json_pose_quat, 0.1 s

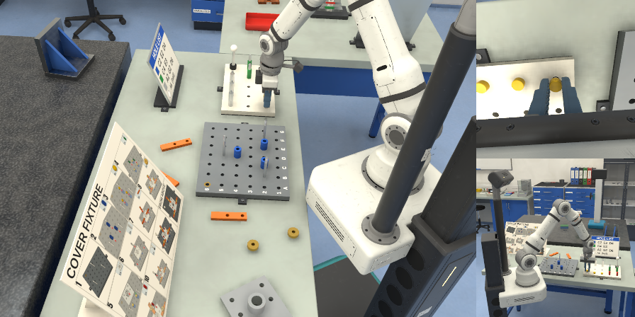R 534 121 895, 0 0 -100, -89 46 0, 17. Base. Camera -497 772 1816, 63 -34 -70, -44 -90 4
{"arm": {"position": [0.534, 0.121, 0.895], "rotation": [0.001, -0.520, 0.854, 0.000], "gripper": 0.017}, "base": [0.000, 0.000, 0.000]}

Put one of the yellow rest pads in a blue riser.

{"arm": {"position": [0.533, 0.122, 0.916], "gripper": 0.009}}
